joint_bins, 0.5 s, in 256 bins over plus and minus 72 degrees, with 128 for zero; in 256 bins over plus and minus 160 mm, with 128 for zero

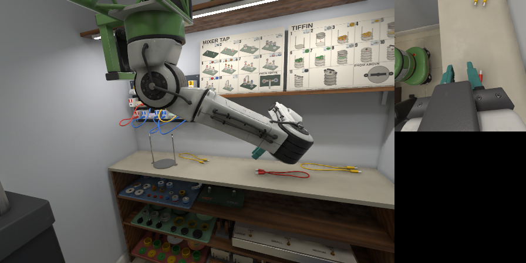R joints 80 61 -80 90 100 -95 -80, 761 -222 121, -2 64 -77, 100 1 -2, 33. Torso joints 458. Base. Camera -96 -245 476, 91 33 -26, 33 -94 -7

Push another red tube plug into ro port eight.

104 133 125 88 123 124 87 90 128 128 128 128
